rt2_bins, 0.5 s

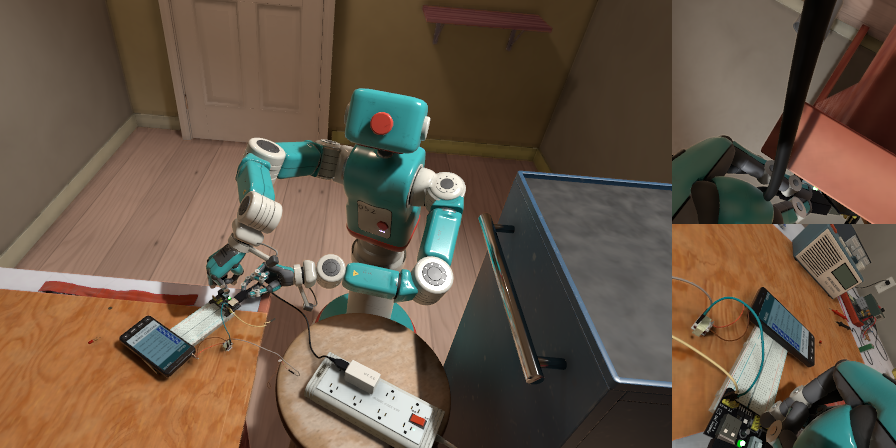R 524 -136 803, 0 0 -100, 85 -52 0, 0, tips 14 29 53, 12 30 81, 4 29 49, -7 27 44, -14 26 39. L 483 -116 765, 95 -31 2, 31 95 10, 0, tips 9 -25 82, 15 -29 81, 5 -40 84, -7 -27 39, -14 -27 35. Camera 953 245 1426, -71 -29 -64, -43 90 6

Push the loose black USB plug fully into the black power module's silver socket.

0 127 126 144 128 128 128 255 128 128 128 128 128 128 128 128 128 128 128 128 128 128 128 127 128 128 128 128 128 121 128 149 131 129 108 130 128 113 129 128 129 132 128 129 131
